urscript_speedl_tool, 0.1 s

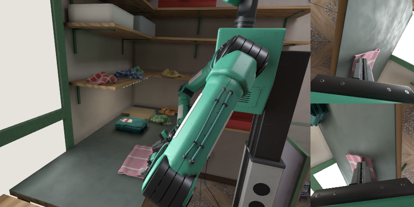R 24 558 953, -76 64 15, 60 77 -23, 3. L -27 557 706, -72 65 24, -65 -76 7, 3. Base. Camera 1387, 1 28 96, 100 -5 0

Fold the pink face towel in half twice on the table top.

speedl(in_tool([-0.005, -0.002, -0.014, 0.01, -0.08, 0.02]), a=5) # right
rq_move(214) # right
speedl(in_tool([0.005, 0.001, -0.011, 0.03, -0.04, 0.02]), a=5) # left
rq_move(214) # left
set_base([0.000, 0.000, 0.00])
